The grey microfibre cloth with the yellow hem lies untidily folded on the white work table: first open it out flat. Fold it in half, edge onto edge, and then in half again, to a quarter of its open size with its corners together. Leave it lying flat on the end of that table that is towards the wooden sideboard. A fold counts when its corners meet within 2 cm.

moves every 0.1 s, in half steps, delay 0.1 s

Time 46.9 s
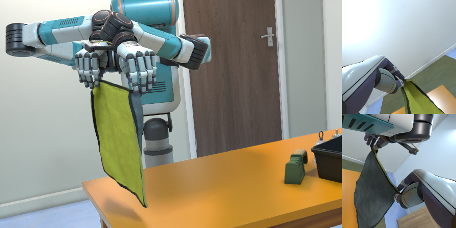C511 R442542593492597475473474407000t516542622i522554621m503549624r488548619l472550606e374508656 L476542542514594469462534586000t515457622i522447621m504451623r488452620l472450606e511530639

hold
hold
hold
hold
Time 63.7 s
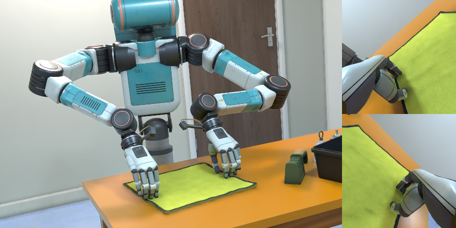C511 R473623585500600499546500411038t515520622i521574623m504574623r487574620l472576607e394540641 L528623613500600500454500589039t515480622i521426623m504426623r488425619l472424608e585576683

Rt500504500i500495500m500495500r500495500 Lt500496500i500505500m500504500r500504500l500504500
Rt500504500i500495500m500495500r500495500l500496500 Lt500496500i500505500m500504500r500504500l500502500
Rt500504500i500495500m500495500r500494500l500494500 Lt500496500i500505500m500504500r500504500l500504500
Rt500504500i500495500m500495500r500495500l500494500 Lt500496500i500505500m500504500r500504500l500505500
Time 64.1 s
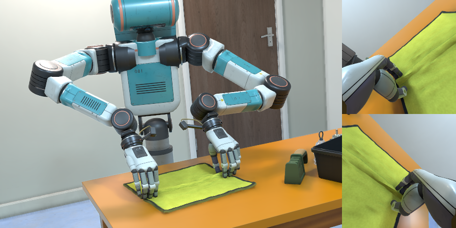C511 R473623585500600499546500411028t515525622i521568623m504567623r487568620l472570608e394540641 L528623613500600500454500589029t515476622i521432623m504431623r488430619l472430608e585576683

Rt500504500i500494499m500495500r500494500l500495500 Lt500496500i500505500m500504500r500504500
Rt500505500i500494499m500495500r500494500l500495500 Lt500495500i500506499m500504500r500504500l500505500
Rt500505500m500495500r500494500l500495500 Lt500495500i500506499m500504500r500504500l500506500
Rt500505500m500495500r500494500 Lt500495500m500504500r500504500
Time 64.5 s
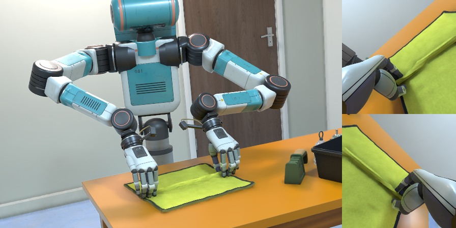C511 R473623585500600499546500411017t515529622i521561622m504561623r487560620l472563608e394540641 L528623613500600500454500589019t515471622i521439622m504436622r488435619l472436608e585576683

Rt500505500m500495500r500494500l500496500 Lt500495500i500502500m500504500r500504500l500506499
Rt500505500m500495500r500494500l500496500 Lt500495500i500502499m500504500r500504500l500506499
Rt500505500m500495500r500494500l500496500 Lt500495500i500504499m500504500r500504500
Rt500505500m500495500r500494500l501495499 Lt500495500i500503499m500504500r500504500l500501500
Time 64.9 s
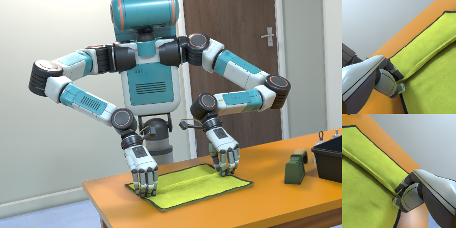C511 R473623585500600499546500411008t515534622i521559622m504555623r487553620l472558608e394540641 L528623613500600500454500589009t515465622i521442622m504441623r488440619l472444607e585576683

Rt500505500m500495500l501495499 Lt500495500i500498501m500504501r500504500
Rt500505500m500494500l500495499 Lt500495500m500504501r500504500l500501500
Rt500506500i500504501 Lt500494500m500505500r500504500
Rt500505499l500497499 Lt500494499i500502499m500506499r500504500
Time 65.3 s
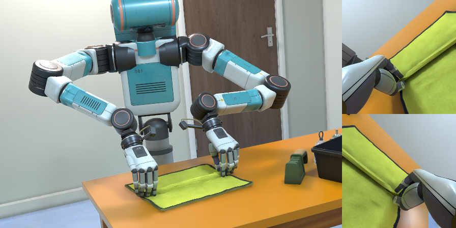C511 R473623585500600499546499411004t515537623i521560622m503552624r487548620l472552607e394540641 L528623613500600500454500589004t515461623i521441622m504445624r488445619l472445607e585576683

Rt502518493i500495499m501493497r500502500l500501500 Lt500493499i500504499m500507499r500504500l500503499
Rt504533482i500483495m502488493r500501500l500501500 Lt500497499i500503500m500508499r500504500l500504499
Rt507542473i499477492m502484491 Li500499501m500503499r500504500
Rt506540474i499480492m502483491r500499500l500499500 Lr500503500
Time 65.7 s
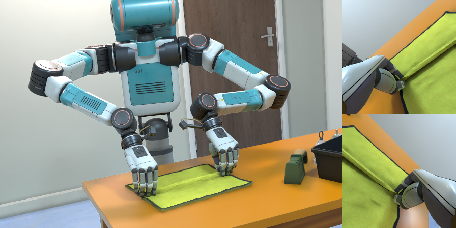C511 R473623585500600499546499411000t516541622i521558622m504552625r487549620l472552606e394540641 L528623613500600500454500589002t515462624i521442622m504447625r488450619l472449606e585576683

Li500502499
Li500504499
Li500503499
Li500498501
hold
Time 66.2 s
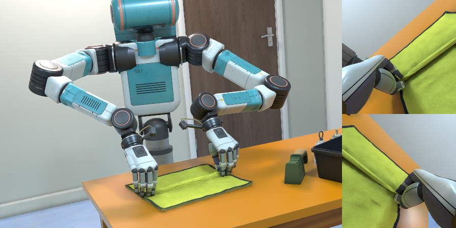C511 R473623585500600499546499411000t515542622i517558621m503552625r487548620l472551606e394540641 L528623613500600500454500589002t515461623i521441622m504447624r488452619l472450606e585576683

hold
Li500502500
Li500504499
Li500505499
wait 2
Li500504499
Li500505499
hold
Li500505499
hold
Li500501500m500503499
Lt501480491i499508497m501508496
Lt504467482i498516494m501512494
Lt506458472i498523490m501515492
hold
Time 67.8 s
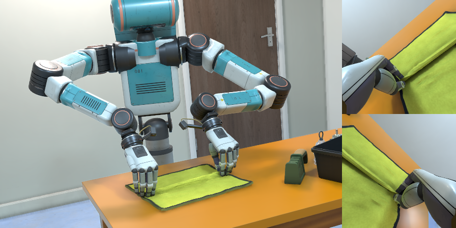C511 R473623585500600499546499411000t515542622i517558621m503552625r487548620l472551606e394540641 L528623613500600500454500589000t516461623i521445621m504447624r488452619l472450606e585576683

Lt507459473
hold
hold
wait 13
R498494498 L502492500
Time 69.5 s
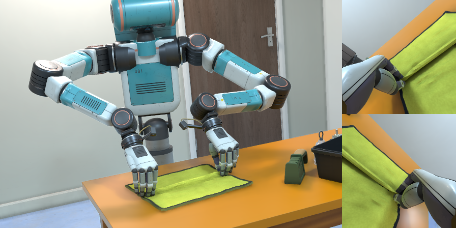C511 R473623585500600499546499411000t515542622i517558621m503552625r487548620l472551606e394540641 L528623614500600500454500589000t516460623i521445621m507447624r488452619l472450606e585576683

R501482496 L502480498498500500500e505486495
R504464493498500498500 L503462495
R506448489498498498500 L504448493498498500500
R507438487498498500500 L506438491497498497500
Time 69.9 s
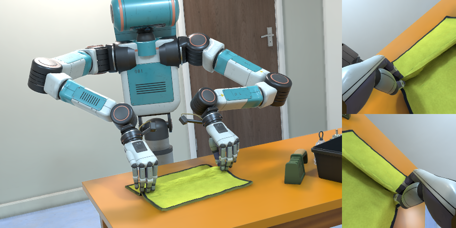C511 R473618584501600499547499412000t515542622i517558621m503552625r487548620l472551606e394538641 L528617613500600499454501589000t516460623i521445621m507447624r488452619l472450606e586574682

R507436485496498499500 L506436491497498497500
R507436485497498497500 L506436491
R507436485497498497500 L506438491498498500500
R511440480496498499500 L507442487497496497500
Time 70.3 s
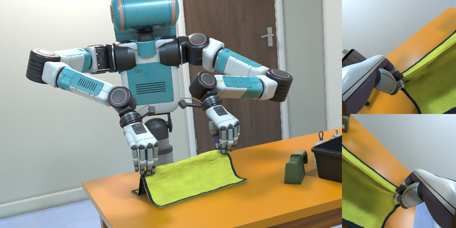C511 R475604580502600497548496412000t515542622i517558621m503552625r487548620l472551606e394530641 L530603610502600497452503588000t516460623i521445621m507447624r488452619l472450606e586570679

R516446473496496499500 L510448482495496497500e500476484
R523456462495496497500 L516456473495496497500
R529464453493496494500 L522464466493496496500
R534470448493494494500 L525468462493494494500
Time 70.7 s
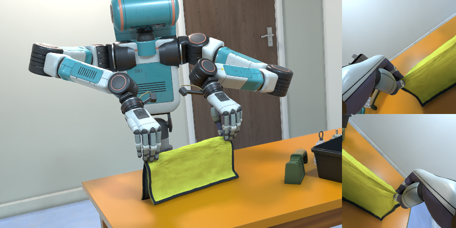C511 R480593573504600493550492414000t515542622i517558621m503552625r487548620l472551606e397525640 L533593605504600493450508586000t516460623i521445621m507447624r488452619l472450606e586565675

R534470446493494494500 L525470460493494494500
R532470446491496496500 L525470460493494496500
R534470446491496496500 L525470460491494496500
R534472448491494494500 L525472462491496494500
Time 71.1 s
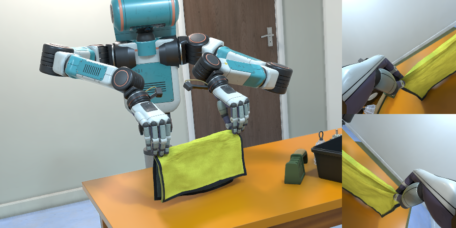C511 R487586561508599488554485417000t516542622i517558622m503552625r487548620l472551606e406526638 L538586596508599488446514583000t516460623i521445621m507447624r488452619l472450606e585563672

R529474451491494494500 L522474466493496494500
R520480464 L514480474495496497500
R515486477497500497500 L509486486
L505492495498498500500
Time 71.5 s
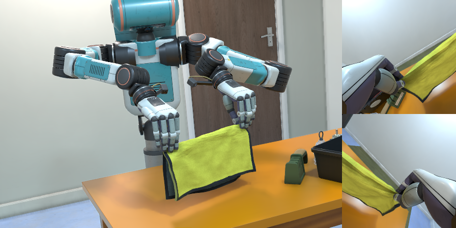C511 R493581551511598484556480419000t516542622i517558622m503552625r487548620l472551606e416529636 L543581589511598484444520581000t516460623i521445621m507447624r488452619l472450606e584561670

R500498498498500500500
R498498500 L500500500498500500500
L500500500
hold
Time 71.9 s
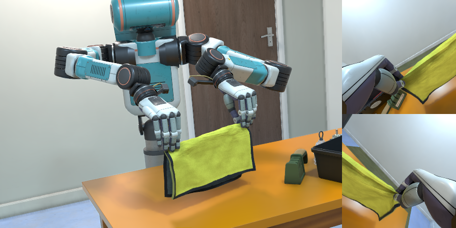C511 R494581550512598483556479420000t516542622i517558622m503552625r487548620l472551606e417529636 L543581588512598483444521580000t516460623i521445621m507447624r488452619l472450606e584560670

L500498502
R498498500
R498496498 L502498502
hold
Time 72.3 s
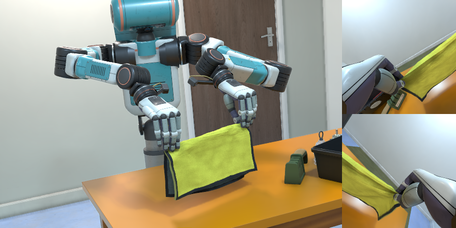C511 R494581550512598483556479420000t516542622i517558622m503552625r487548620l472551606e417529636 L543581588512598483444521580000t516460623i521445621m507447624r488452619l472450606e584560670

hold
hold
hold
hold
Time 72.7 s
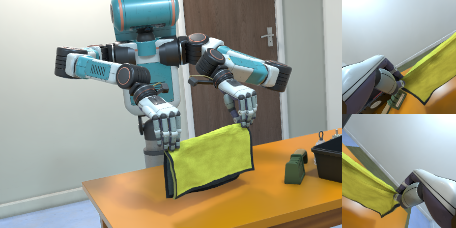C511 R494580550512598483556479420000t516542622i517558622m503552625r487548620l472551606e417529636 L543581588512598483444521580000t516460623i521445621m507447624r488452619l472450606e584560670

hold
hold
L500498502
hold
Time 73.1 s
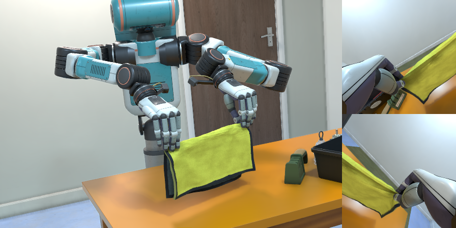C511 R494580550512598483556479420000t516542622i517558622m503552625r487548620l472551606e417529636 L543581588512598483444521580000t516460623i521445621m507447624r488452619l472450606e584560670

hold
hold
hold
hold
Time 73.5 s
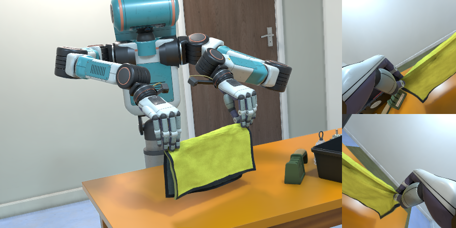C511 R494580550512598483556479420000t516542622i517558622m503552625r487548620l472551606e417529636 L543581588512598483444521580000t516460623i521445621m507447624r488452619l472450606e584560670

hold
hold
hold
R500500502 L500500502
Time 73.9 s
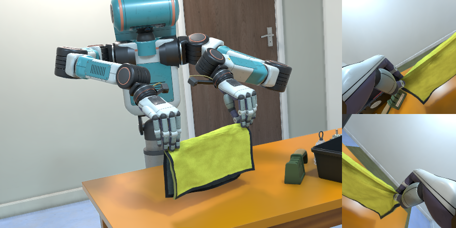C511 R494580550512598483556479420000t516542622i517558622m503552625r487548620l472551606e417529636 L543581588512598483444521580000t516460623i521445621m507447624r488452619l472450606e584560670

R495508505496500499500 L496508507497500497500
R490516510493498496500 L491518512493500494500
R481530520488496491500 L485530521488500491500
R477546530483496486500 L479544530482500488500e504524517
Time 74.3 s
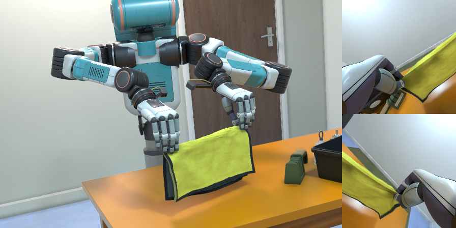C511 R493583551514597479556475421000t516543622i517558622m503553625r487548620l472551606e414530636 L542583590515597479445526579000t516460622i521445621m507447624r488452619l472450606e584562671

R473554537483494486500 L474550535481500486500e501526515
R471554539483494486500 L471552539481502486500
R469554540481494484500 L469552540482502488500
R468552544481494484500 L468552542482502488500
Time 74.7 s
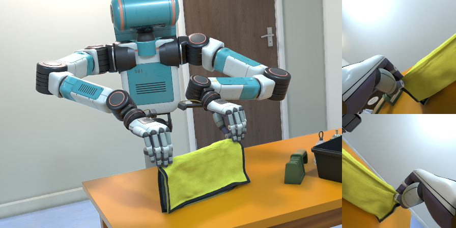C511 R487595559525591467556458428000t516543622i517559622m503553625r487548620l472551606e399540639 L536595597524591465449542575000t516459622i521445621m507447624r488452619l472450606e584568674

R466548544483494484500e439622556 L468550544482502488500
R466546544483494486500e450628567 L467546546482500488500
R465546546483496486500e462630580 L465542546482500488500
R463542545483496486500e474626589 L465542546482500488500
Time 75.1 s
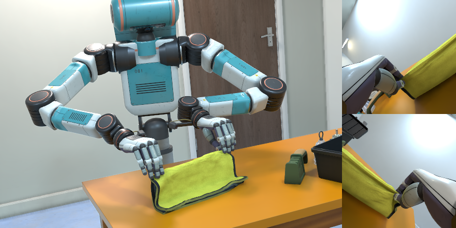C511 R480605568537582457553443437000t516543622i517559622m503553625r487548620l472551606e386566651 L529605607532582453454557568000t516459622i521445621m507447624r488452619l472450606e580577677

R461540545483498486500e484610593 L465540546482500488500e468550515
R464540543485498486500e488588590 L466538544482500488500e465562529
R466536544487498487500e491568580 L466536544484500490500e465566539
R466532542488498489500 L468532542488500491500e466562542
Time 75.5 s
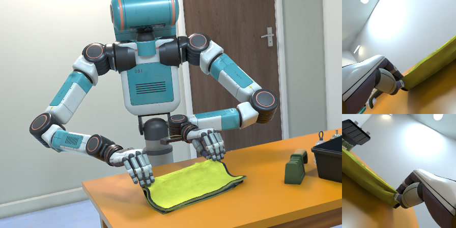C511 R472613577546572448548431446000t516544621i517559622m503553625r487548620l472551606e381589670 L522614616539572442460569560000t516459622i521445621m507447624r488452619l472450606e573588680

R471526539490500490500 L471524539490500492500e469550540
R474522533492500492500 L476520534491500494500e474540535
R483516523495500495500 L482516525493500496500e481528529
R489508514497500497500t506536475 L488510516e487520520
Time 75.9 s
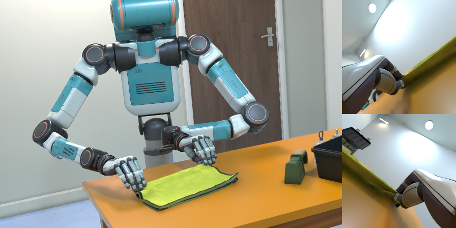C511 R466619585550565443544424451000t516544621i517559622m503553625r487548620l472551606e379598684 L516619624542565437464576554000t516459622i521445621m507447624r488452619l472450606e566600689

R494502507 Le494510511
L500500502
hold
hold
hold
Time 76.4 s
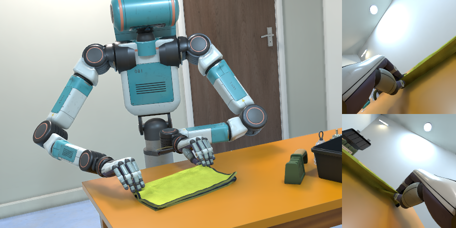C511 R465620587551564443543423452000t516544621i517559622m503553625r487548620l472551606e378599687 L515620625542565437464576554000t516459622i521445621m507447624r488452619l472450606e565602692

hold
R502500500 L502500500
hold
L500500500
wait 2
R503496495 L506492493
R506492489502500500500 L510482484503500503500e507498504
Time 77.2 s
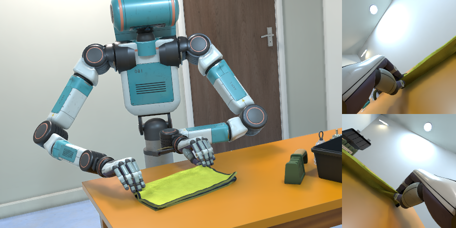C511 R466620587551564443543423452000t516544621i517559622m503553625r487548620l472551606e378599686 L515620625542565437464576554000t516459622i521445621m507447624r488452619l472450606e565602692

R513486478505500503500 L517468471507500504500e508500512
R519482471507500506500 L525458460509500506500e507502516
R521478468507500508500 L528450455510500508500e504504511
R523476468507500508500 L526446455511500506500e497506505
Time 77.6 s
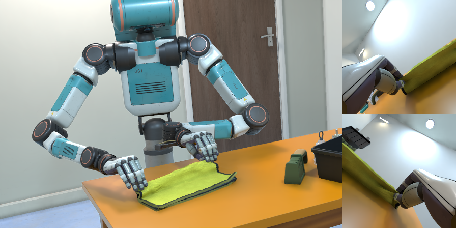C511 R468617582549567445545426450000t516544621i517559622m503553625r487548620l472551606e379596680 L518614619540569440462572557000t516459622i521445621m507447624r488452619l472450606e566602694

R521474468508502508500e516478456 L524442454511500506500e491502494
R521472468510502508500e518476457 L524440454512500509500
R521472468510502508500e517468452 L524438456512500509500
R521472468510502508500e515460450 L522440456510500508500
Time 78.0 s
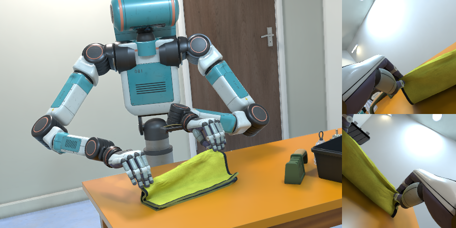C511 R473612575544574449549432445000t516544621i517559622m503553625r487548620l472551606e383590670 L524602609536577447457564564000t516459622i521445621m507447624r488452619l472450606e565602691

R521472470510502508500 L520442457510500508500
R519474471510502508500 L519446461511500506500
R513480478507502508500 L514458472507500506500
R509486488503500505500 L510474484505500503500
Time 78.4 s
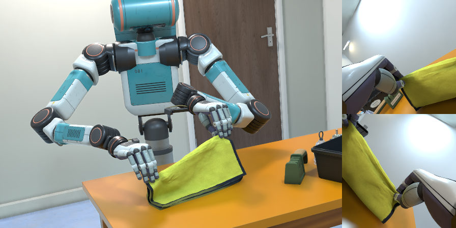C511 R478607568539580455552440439000t516543621i517559622m503553625r487548620l472551606e386582660 L528589599531583454454555569000t516459622i521445621m507447624r488452619l472450606e565597682

R503494495 L506486493
hold
hold
hold
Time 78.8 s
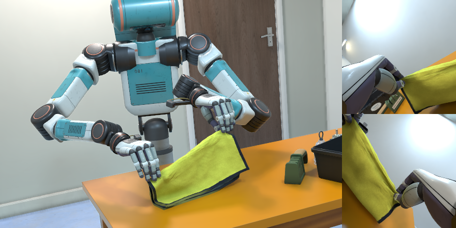C511 R479605566537582456553442438000t516543621i517559622m503553625r487548620l472551606e387579657 L530586597530585456453553571000t516459622i521445621m507447624r488452619l472450606e564595679

hold
hold
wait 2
R494506509498500498500 L494506509
R486514517497500497500 L485516521
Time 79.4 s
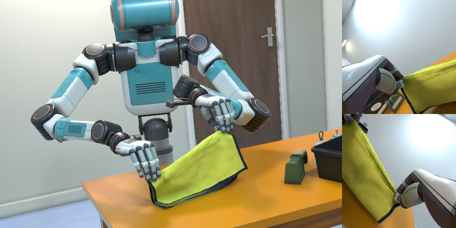C511 R479605566537582456553442438000t516543621i517559622m503553625r487548620l472551606e387579657 L530586597530585456453553571000t516459622i521445621m507447624r488452619l472450606e564595679

R474524535493498494500 L471524541496502499500
R465532550490498490500 L459532556
R456538560487498487500 L450536567497504497500e479536538
R454536561485498486500 L450538571493506494500e464552560
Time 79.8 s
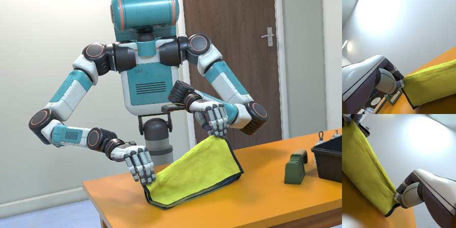C511 R475609572540579453552438441000t516544621i517559622m503553625r487548620l472551606e382586666 L525591603530584455454554570000t516459622i521445621m507447624r488452619l472450606e562599684

R459530555488498489500 L459542567491506494500e463558582
R468524544492496492500 L469548559487508493500e476548591
R476516534493496494500 L477552548483510492500e504526583
R482512527495496495500 L484554544484510490500e522506566
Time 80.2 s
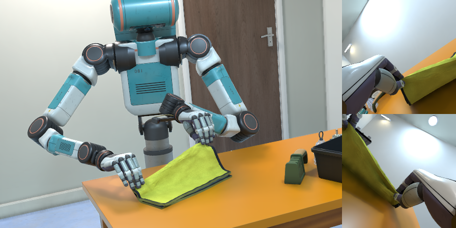C511 R465617585548569446547428449000t516544621i517559622m503553625r487548620l472551606e375594682 L514601619531579447460561568000t516459622i521445621m507447624r488452619l472450606e556610700

R487508522495496495500 L488554536484510490500e526498551
R488508518 L489554530485508493500e520498541
R491506512498500498500 L491548523487504493500e510500529
R494502507497500497500 L494540517489502495500
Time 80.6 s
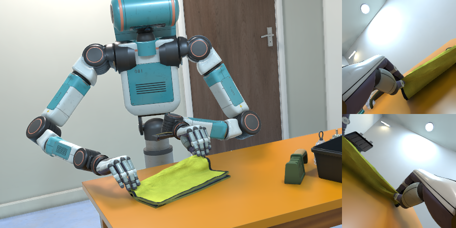C511 R461619590552566445546425453000t516544621i517559622m503553625r487548620l472551606e372595687 L511613627532570436469572562000t516459622i521445621m507447624r488452619l472450606e561611713

R497504503 L495532511493500496500
L497520505
R500500500 L500508502
L500502502500500500500
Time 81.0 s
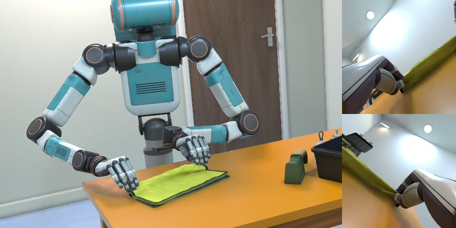C511 R461620591553564444545423454000t516544621i517559622m503553625r487548620l472551606e372595689 L510619630533564431472576558000t516459622i521445621m507447624r488452619l472450606e560612716

hold
hold
R497500503 L497500505
R495500505498498498500 L492500510498500500500
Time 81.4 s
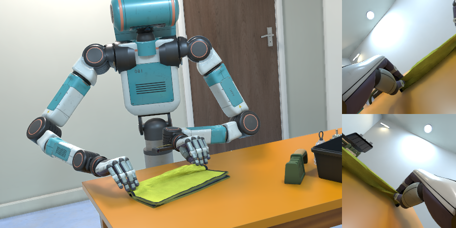C511 R461620591553564444545423454000t516544621i517559622m503553625r487548620l472551606e372595689 L510620630533564431472576558000t516459622i521445621m507447624r488452619l472450606e560612716

R492500508497496497500 L483500521496498499500
R489500512497496497500 L477500528497496497500
R489500514497494495500 L475500529495496497500
R491500514 L475500529
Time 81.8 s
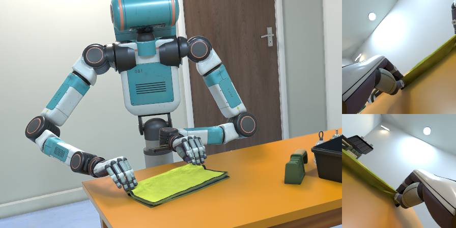C511 R459620593555562444545422456000t516544621i517560622m503553625r487548620l472551606e370594690 L507620634535563431472578556000t516459622i521445621m507447624r488452619l472450606e557613718

R492500508498496498500 L481500522496498499500
R495500505 L489500514
R498500502 L494500507
hold
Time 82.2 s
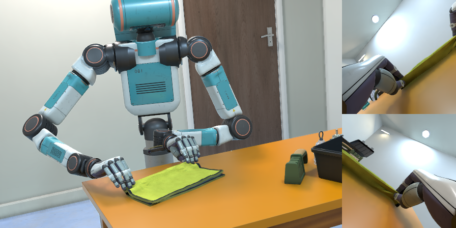C511 R457620595558560445544420459000t516544621i517560622m503553625r487548620l472551606e368593690 L502620639537560429472580553000t516459622i521445621m507447624r488452619l472450606e553615721

hold
hold
Rt505531480i503481494m502486492r500503500l499502501 Lt505465478i499519492m498513493r499497501l500499501
R500498502t501509493i503496499m501502498r499512502l497512502 Lt501487492i500502499m498498498r499489502l497489502
Rt499482500i503513501m501519498r499523501l499524501 Lt499515500i500485502m498479499r498473501l498477502
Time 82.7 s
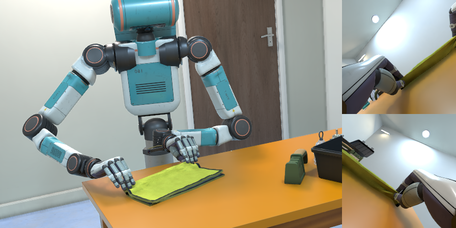C511 R457620595558561445544420459000t517544621i518560622m502552625r487550620l471552607e368593691 L502620639537560429472580553000t515459622i520444621m505447624r487451620l472449606e553615721

Rt498470501i503518501m501525499r499527500l501526500 Lt500527501i501480502m500478500r499475500l500474500
Rt497467502i502521500m502522499r501520498 Lt499531501i501476501m500481499r501480499
Rt499482501i501512499m501514499r502510498l501509499 Lt500518500i500486500m500488499r502489499l501491499
R500502500500500500500t499490500i500504499m501506499r501505499l501505499 Lt500511499i500495499m500494499l501494499
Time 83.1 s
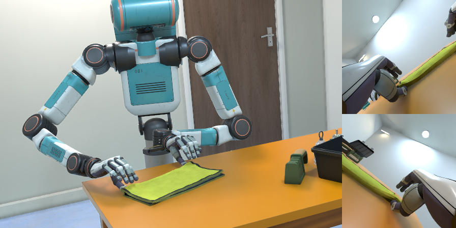C511 R457620595558560445544420459036t516523622i521576624m503574623r486576620l471577607e368593691 L502620639537560429472580553036t515476622i521425623m504426624r486425620l471424608e553615721

Rt500491501 Lt500511501l501496499
Rt499489501 L500504502500500498500t500512501i500501500
R500504502t499488501 L500502502t500513501
Rt499487500 Lt499513500
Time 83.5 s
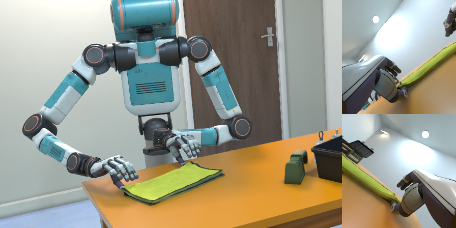C511 R458619595558560445544420459044t515520621i521580623m504580622r487581619l472582606e368593691 L502619639537560429472580553045t516479621i521420623m504420623r488419620l472418606e553615721

R498504502t499487500 L500502502t499514500
R495502505t499487500 L497502505t499514500e501500496
R490502508t500488500 L494502509
R487500512 L491498514
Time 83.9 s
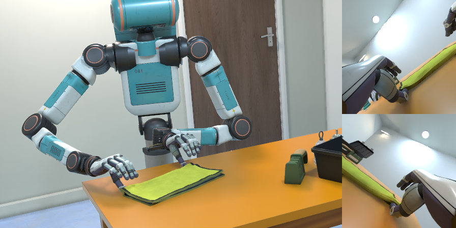C511 R457618595558560445544420459049t515516621i521580623m504580622r487581619l472582606e368592691 L502619639537560429472580553048t515483621i521420623m504420623r488419620l472418606e553615720

R482496515t500491500 L487494520502500500500t500510499
R484486515503502505500t501493499 L492482517504502501500t500507499
R492472508510502510500t501497498 L501468504509506504500t501503498
R500462500513504513500t500503500 L513460488515510507500t500495500
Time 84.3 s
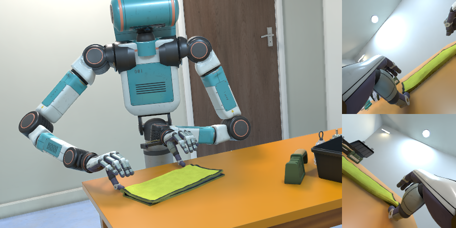C511 R454617598557562446545421458056t515509621i521580623m504580622r487581619l472582606e364590694 L500616643536562430472579555057t515492621i521420623m504420623r488419620l472418606e552616722

R505460495517506516500t500506501 L520458474519514508500t500493501e532484476
R510466494520506519500e491466467 L523466462519520506500t500493501e544478467
R510474490520506519500t500504501 L523478452520524504500t500497501e553470463
R512482492520508519500 L522488446521528505500e560462460
